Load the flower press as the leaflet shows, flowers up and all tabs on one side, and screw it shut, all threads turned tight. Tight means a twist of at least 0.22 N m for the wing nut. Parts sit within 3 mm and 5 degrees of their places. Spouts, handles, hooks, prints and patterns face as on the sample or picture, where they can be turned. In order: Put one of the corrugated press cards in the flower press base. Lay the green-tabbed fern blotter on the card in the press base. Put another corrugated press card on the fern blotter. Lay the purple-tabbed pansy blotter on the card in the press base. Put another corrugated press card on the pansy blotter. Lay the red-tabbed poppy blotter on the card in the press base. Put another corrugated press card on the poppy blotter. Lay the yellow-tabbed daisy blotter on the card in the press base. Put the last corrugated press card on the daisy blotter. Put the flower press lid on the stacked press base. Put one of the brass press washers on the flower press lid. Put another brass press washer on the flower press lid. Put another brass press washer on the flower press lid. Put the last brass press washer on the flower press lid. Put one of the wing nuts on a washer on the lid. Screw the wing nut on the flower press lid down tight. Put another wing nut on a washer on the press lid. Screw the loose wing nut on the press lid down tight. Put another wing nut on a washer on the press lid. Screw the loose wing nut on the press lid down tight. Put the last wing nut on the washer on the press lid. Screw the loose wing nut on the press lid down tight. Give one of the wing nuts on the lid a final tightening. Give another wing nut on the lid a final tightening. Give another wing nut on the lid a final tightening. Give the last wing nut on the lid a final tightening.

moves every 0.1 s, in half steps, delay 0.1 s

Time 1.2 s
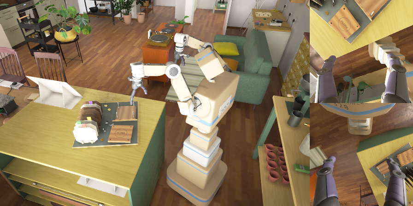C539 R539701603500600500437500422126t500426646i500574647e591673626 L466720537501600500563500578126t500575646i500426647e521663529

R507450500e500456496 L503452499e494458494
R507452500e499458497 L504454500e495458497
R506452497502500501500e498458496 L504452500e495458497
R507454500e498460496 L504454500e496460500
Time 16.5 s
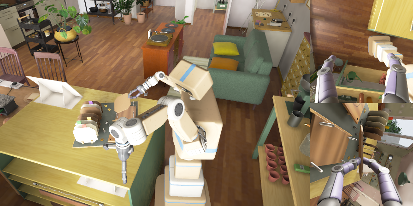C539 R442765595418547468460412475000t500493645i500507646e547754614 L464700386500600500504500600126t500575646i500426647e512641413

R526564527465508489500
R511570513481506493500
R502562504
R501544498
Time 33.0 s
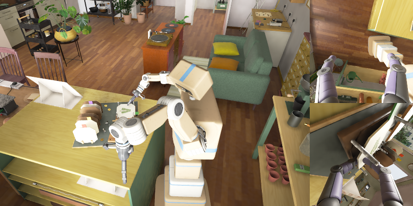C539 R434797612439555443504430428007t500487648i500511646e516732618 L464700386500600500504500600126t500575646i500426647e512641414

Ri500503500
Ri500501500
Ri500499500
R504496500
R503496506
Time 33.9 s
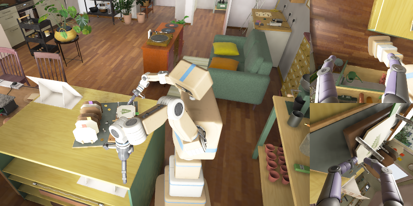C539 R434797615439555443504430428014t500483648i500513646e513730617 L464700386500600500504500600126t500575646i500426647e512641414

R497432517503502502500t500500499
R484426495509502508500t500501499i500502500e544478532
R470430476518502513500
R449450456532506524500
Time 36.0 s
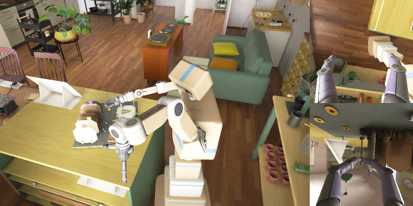C539 R388781590406534495505501400015t500484647i500515646e509747604 L464700386500600500504500600126t500575646i500426647e512641414

hold
R502498501
hold
hold
R498496499
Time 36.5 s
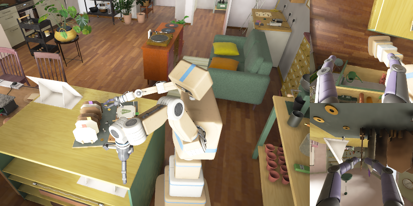C539 R388781590406534495506501400015t500484646i500515646e509747604 L464700386500600500504500600126t500575646i500426647e512641414

R485502498
R470508496497500501500
R465512493
R466508494
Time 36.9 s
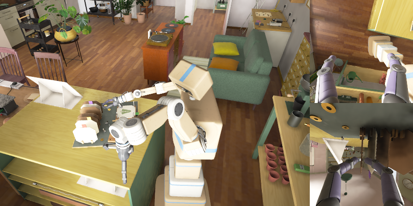C539 R384782590406534495506500400015t500484647i500515646e506746601 L464700386500600500504500600126t500575646i500426647e512641414

R483502497
R497498498
Rt500501500
Ri500500501
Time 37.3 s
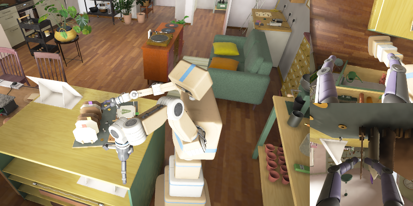C539 R380784590406534495506500400015t500484647i500515646e501745596 L463700386500600500504500600126t500575646i500426647e512641414

Ri500501501
hold
Rt500506499i500495500
Rt500506500
Rt500506500i500495500
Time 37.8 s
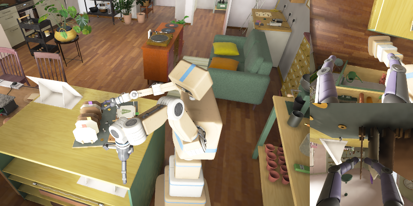C539 R380784590406534495506500400012t500486646i500514647e501746596 L464700386500600500504500600126t500575646i500426647e512641414

Rt500505500i500495500
Rt500505500i500495500
Rt500502499i500498499
Rt500511494i500483491
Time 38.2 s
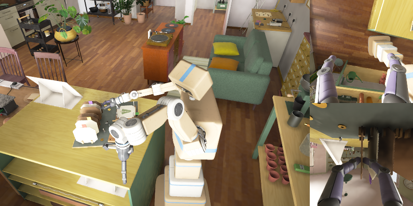C539 R380784589406534495506500400002t500492647i500510647e501746596 L464700386500600500504500600126t500575646i500426647e512641414

Rt500521487i500469480
Rt500527482i500462472
R503496499t500526484i500463474
Ri500463474
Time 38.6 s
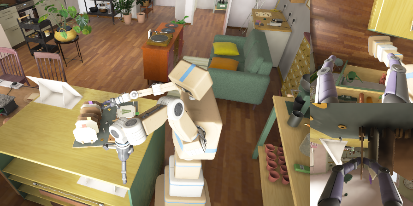C539 R379784590406534495506500400000t500494645i500508646e501746596 L464700386500600500504500600126t500575646i500426647e512641414

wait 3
R503482499
R503456499
R512430500
R527412502
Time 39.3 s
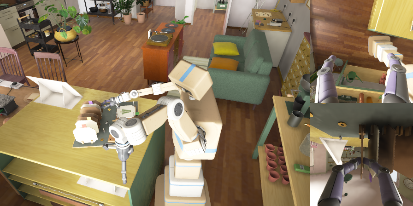C539 R379780589406534495506500400000t500494645i500508646e501745597 L463700386500600500504500600126t500575646i500426647e512641414

R552414503
R576422505
R594436506492502498500
R604450508476504493500
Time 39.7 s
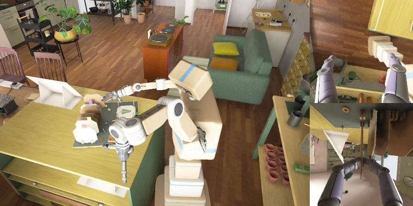C539 R389764590406534495505500400000t500494645i500508646e510741609 L464700386500600500504500600126t500575646i500426647e512641414

R602468511460508488500
R590486513449512484500
R578500513443514483500
R567510512441514482500
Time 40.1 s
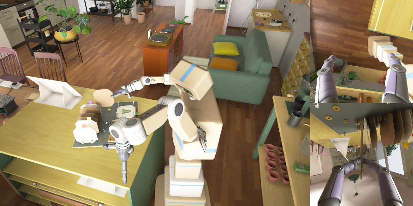C539 R409757592408539492498476403000t500494645i500508646e525736621 L464700386500600500504500600126t500575646i500426647e512641414

R565514512441514482500
R565514512439514481500
R565514512441514482500e550456525
R560512512441514482500e549448524
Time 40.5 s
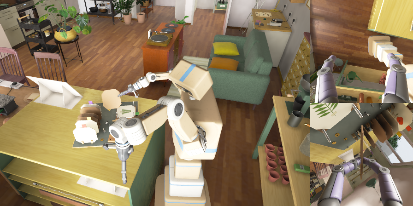C539 R422760595413546483483440422000t500494645i500508646e536730627 L464700386500600500504500600126t500575646i500426647e512641413

R562514513440516483500
R562514513440516483500
R563516511441514482500
R562518509441514482500
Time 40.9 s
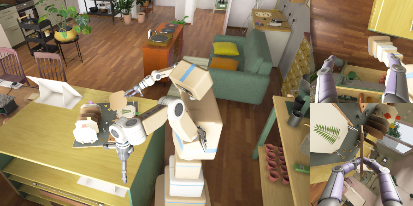C539 R434764598416547473467417455000t500494645i500508646e546716631 L464700386500600500504500600126t500575646i500426647e512641413

R556532507446512485500
R544552507458510489500
R529564506470508492500
R512560503
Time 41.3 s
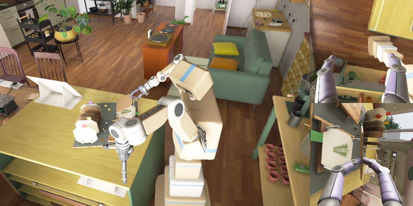C539 R445771599419545463455411491000t500494645i500508646e547704632 L464701386500600500504500600126t500575646i500426647e512641413

R504542500
R501518498
hold
hold
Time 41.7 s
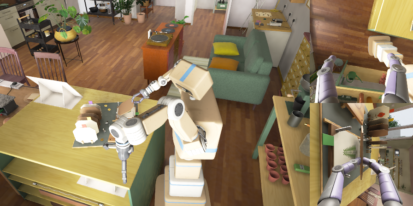C539 R447781600419544462453412497000t500494645i500508646e549715632 L464700387500600500504500600126t500575646i500426647e512641413

hold
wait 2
R504496498
hold
hold
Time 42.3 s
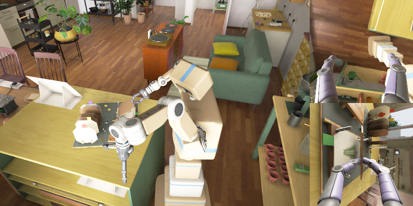C539 R447781600419544462453412497000t500494645i500508646e549715632 L464700386500600500504500600126t500575646i500426647e512641413

R504496498
hold
R501498498t500522487i500465477
R495506497499500502500t500517491i500473484
R490516497t500513493i500478488
R497530498t500510495i500482491
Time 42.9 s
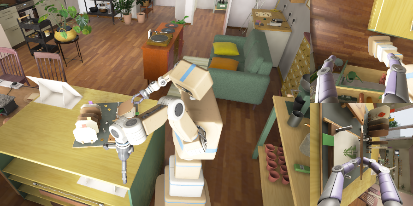C539 R446782600419544462453412498000t500494645i500508646e549716631 L464700386500600500504500600126t500575646i500426647e512641413

R505538499t500509496i500484492
R513544498t500508497i500487494
R513544498t500507497i500488495
R511540497t500507497i500490496
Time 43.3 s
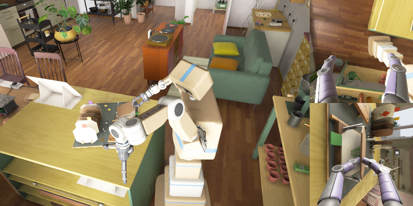C539 R447791600419544461454411498000t500492646i500508646e550725630 L464700386500600500504500600126t500575646i500426647e512641413

R508530498t500507497i500491496
R505516499t500507497
Rt500507497i500492497
hold
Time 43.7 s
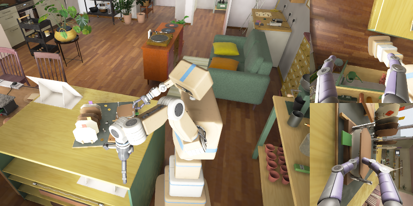C539 R447796600419544462454411498000t500491646i500508646e550731628 L464700386500600500504500600126t500575646i500426647e512641413

Rt500506497i500493497
Rt500505498i500495498
Rt500502499i500498499
Rt500499500i500501500
Rt500497500i500503500
Rt500495500i500505500
Rt500494499i500507500
Rt500496499i500505500
Ri500502501
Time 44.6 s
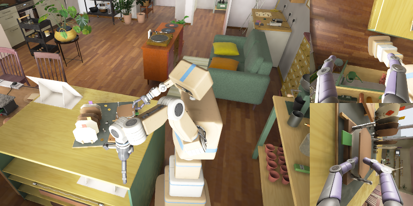C539 R447796600419544462453412498010t500486647i500512646e550731628 L464700386500600500504500600126t500575646i500426647e512641413

R504498498
R510498499
R517496498
R526494499t500499501
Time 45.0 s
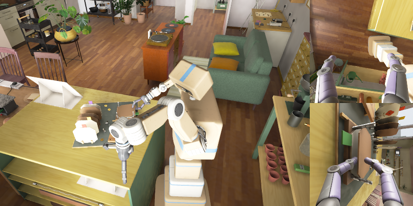C539 R448797600419544462454412498014t500485645i500515647e551730628 L464700386500600500504500600126t500575646i500426647e512641413

R531486499
R530458501
R525428501
R517402503502500501500t500501500
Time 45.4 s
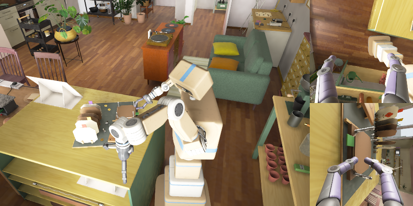C539 R453793600419544462453412498014t500484646i500514647e552723630 L464700386500600500504500600126t500575646i500426647e512641413

R505398512508502502500e448364502
R483434541528506507500e470418496
R463482571547510511500e494490499
R443524573558508511500e521570503 Le502502492
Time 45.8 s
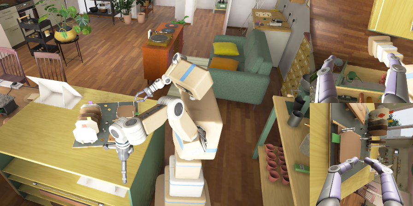C539 R454776604417546467455411491013t500485646i500514647e544698632 L463700386500600500504500600126t500575646i500426647e511641414

R430540564563506507500
R423538536559498502500
R418536505556490496500i500501500
R408520467553482492500
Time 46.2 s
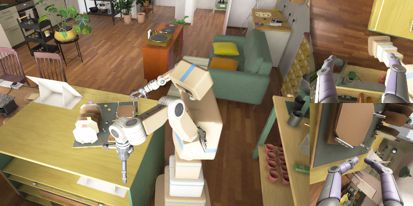C539 R440784618414550490459420457013t500485646i500514647e550722630 L464700387500600500504500600126t500575646i500426647e512641413

R402506445553476492500
R408486432552470491500
R413472423549466492500
R421456421548464493500
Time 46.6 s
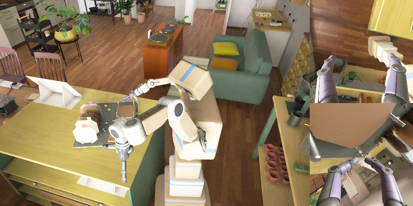C539 R421787609418557496465444425014t500485646i500515647e534739622 L463701386500600500504500600126t500575646i500426647e512641413

R428446421548464493500
R434436422547464495500
R435432420546464497500
R430454429541466496500
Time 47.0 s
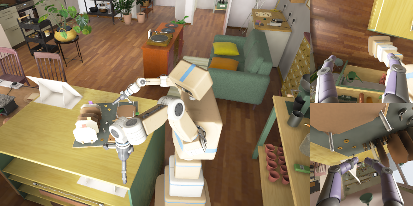C539 R405777594422562495486475404014t500485646i500515647e514738614 L464700386500600500504500600126t500575646i500426647e512641414

R423484438534472497500
R434514459522482499500
R451530481511492502500
R476526498
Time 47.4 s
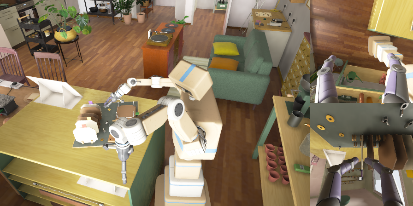C539 R390774581424565495505499400014t500485646i500515647e497733602 L463701386500600500504500600126t500575646i500426647e512641414

R495512501
hold
hold
R502498501
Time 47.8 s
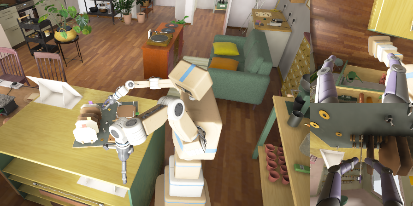C539 R387777581423564495506500400014t500485646i500515647e495734599 L464700386500600500504500600126t500575646i500426647e512641414

hold
R498500499
R485510498
R472520497498500499500
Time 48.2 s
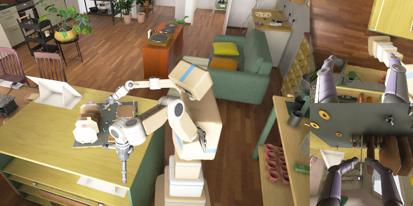C539 R386778581423564495506500400014t500485646i500515647e495734598 L464700386500600500504500600126t500575646i500426647e512641414

R467524497
R476520498
R489510498
hold
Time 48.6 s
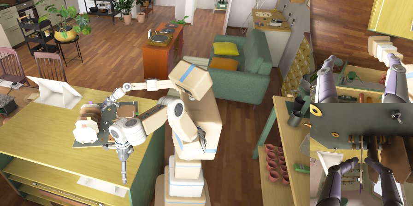C539 R380783580424565495506499400014t500485646i500515647e490732591 L463701386500600500504500600126t500575646i500426647e512641414

hold
hold
Rt500506500i500496500
hold
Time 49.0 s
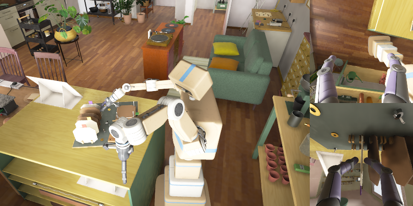C539 R379783581424564495506499400012t500485646i500514646e489732590 L464700386500600500504500600126t500575646i500426647e512641414

Rt500506500i500496500
Rt500506500i500495500
Rt500505500i500495500
Rt500502499i500497499
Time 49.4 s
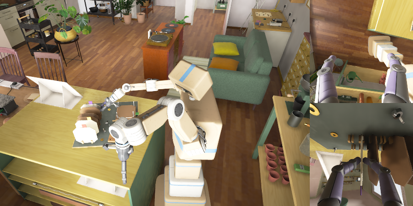C539 R379783580424564495506499400002t500492647i500510647e489732589 L463700386500600500504500600126t500575646i500426647e512641414

Rt500512493i500481490
Rt500522486i500468479
Rt500527482i500462473
Rt500525484i500463474
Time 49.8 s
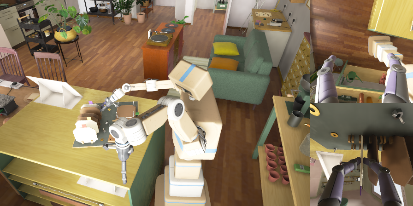C539 R379783580424565495506499400000t500494645i500508646e489732589 L463700386500600500504500600126t500575646i500426647e512641414

Rt500525484
hold
R504488500
R504464500
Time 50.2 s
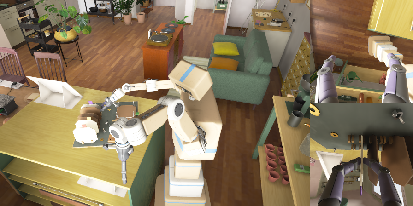C539 R379783580424565495506499400000t500494645i500508646e489732590 L464700386500600500504500600126t500575646i500426647e512641414

R504436500
R512414500
R521402500
R532394500
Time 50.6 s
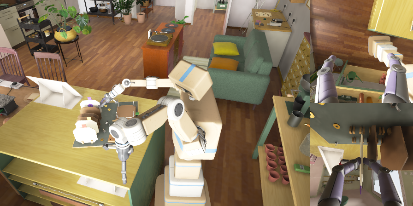C539 R380770580424564495506499400000t500494645i500508646e489728593 L463700386500600500504500600126t500575646i500426647e512641414

R541392501
R547394502
R549390503
R549394503501500498500
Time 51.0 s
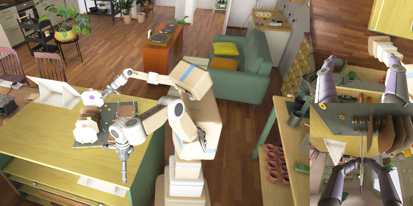C539 R388749581423564495506499400000t500494645i500508646e492722600 L464700386500600500504500600126t500575646i500426647e512641414

R544404500
R537422501
R526446499e498462503
R514470499
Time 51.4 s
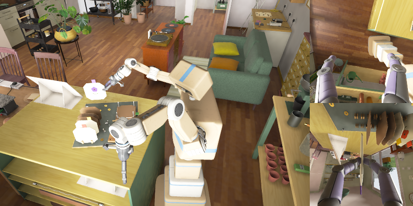C539 R396732582424564496506500400000t500494645i500508646e492713603 L464700386500600500504500600126t500575646i500426647e512641414

hold
hold
hold
hold
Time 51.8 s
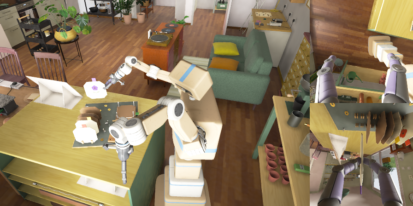C539 R397730582424565495506500400000t500494645i500508646e492710603 L463700386500600500504500600126t500575646i500426647e512641414

B500502500
B502509500
R504496498 B506520500
B509533500
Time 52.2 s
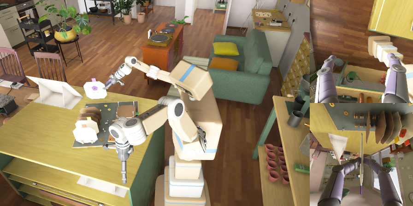C539 R397730580424565495506499400000t500494645i500508646e492710602 L463700385500600500504500600126t500575646i500426647e512641412

B512545500
B514555500
B516560499
B517563499
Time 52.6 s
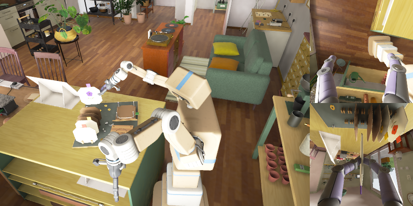C539 R390730560424565495506500400000t500494645i500508646e486710584 L457701364500600501504499600126t500575646i500426647e506641394

B517564500
B516560500
B514554500
B512547499
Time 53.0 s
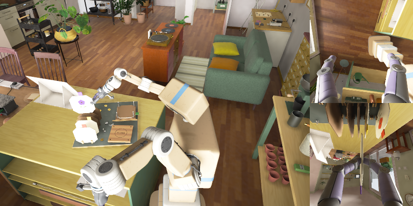C539 R382729535424565496506500400000t500494645i500508646e479710560 L449701340500600500504500600126t500575646i500426647e498641370

Rt500525485i500462473 B509535500
B506523500
hold
hold
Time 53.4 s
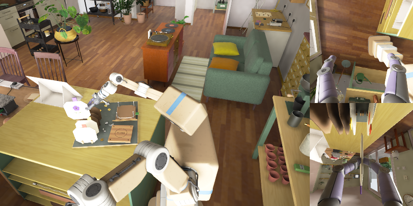C539 R379729522424565496506500400000t500494645i500508646e474710545 L445701326500600501504499600126t500575646i500426647e494641355

hold
hold
hold
R509472501496504502500 L500500496
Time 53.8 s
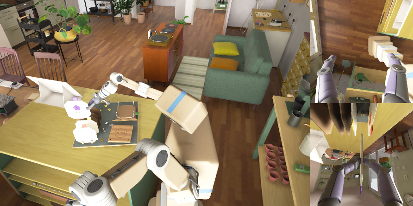C539 R379730523424565495506500400000t500494645i500508646e474710544 L445700328500600500504500600126t500575646i500426647e494641355

R518454513489512507500 L503498499
R534468529476524514500e529510533
R548502540466534519500
R554526546460538521500
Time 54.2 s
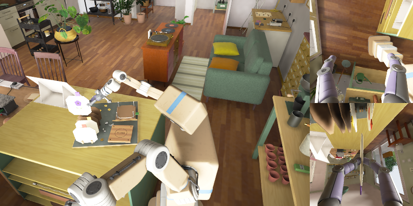C539 R383724527419559498494488401000t500494645i500508646e477710548 L445700327500600500504500600126t500575646i500426647e494641355

R554538546459540522500
R553540545459540522500
R556542542459540522500 L504500498
R556540542457540521500
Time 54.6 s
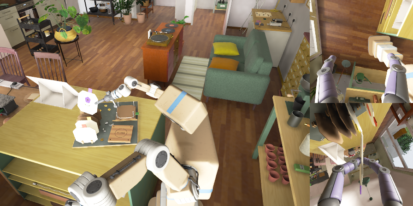C539 R393732537412547507471458414000t500494645i500508646e492723559 L445700328500600500504500600126t500575646i500426647e494641355

R555540544458540524500
R552540542458540524500
R554542543459540522500
R552542542459540522500
